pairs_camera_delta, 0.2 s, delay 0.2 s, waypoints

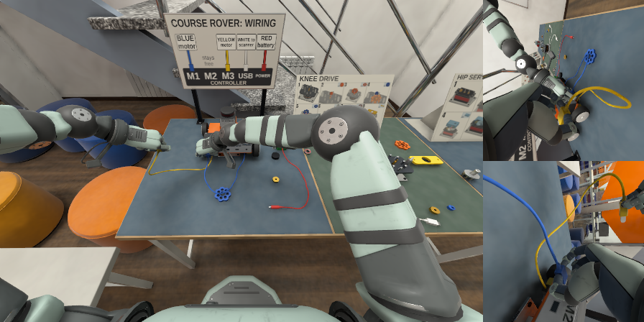R -132 -26 648, -3 21 98, -100 2 -3, 6, tips 15 26 90, 18 50 92, 5 38 53, -9 36 47. L -259 -35 523, -1 21 98, -100 1 -1, 6, tips 14 -26 90, 15 -52 91, 5 -38 53, -9 -36 47. Base. Head 0 49. Camera 546, 0 -66 -75

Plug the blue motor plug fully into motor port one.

R: position x=+0 y=-1 z=+1 rotation rx=+0.0 ry=+0.5 rz=+0.7 grip=-6 thumb thumb_x=+1 thumb_y=+19 thumb_z=-10 index index_x=+1 index_y=-16 index_z=-12 middle middle_x=+0 middle_y=+0 middle_z=+0 ring ring_x=+0 ring_y=-1 ring_z=+0 | L: position x=-1 y=+0 z=+0 grip=-6 thumb thumb_x=+0 thumb_y=-7 thumb_z=-3 index index_x=+1 index_y=+8 index_z=-4 middle middle_x=+0 middle_y=+0 middle_z=+0 ring ring_x=+0 ring_y=+0 ring_z=+0 | base forward=+0 left=+0 turn_left=+0.0 | head pan=-0.1 tilt=-0.3
